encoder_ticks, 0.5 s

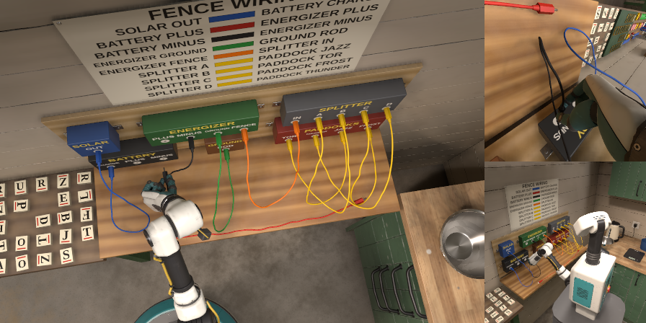R joints 23 2 110 22 -90 -114, 572 -214 114, 82 -25 -52, -3 89 -46, 2, tips 15 34 125, 16 57 126, 7 45 63, -10 43 55, -22 41 50. Torso joints 428. Base. Camera 244 -340 1293, 26 -8 -96, -29 -96 0
2309,2076,3298,2298,1025,753,2,15,34,125,16,57,126,7,45,63,-10,43,55,-22,41,50,428,0,0,2048

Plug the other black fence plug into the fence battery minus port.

2323,2066,3245,2274,1067,733,0,16,48,121,18,44,122,7,45,63,-11,44,55,-22,41,50,428,0,0,2048
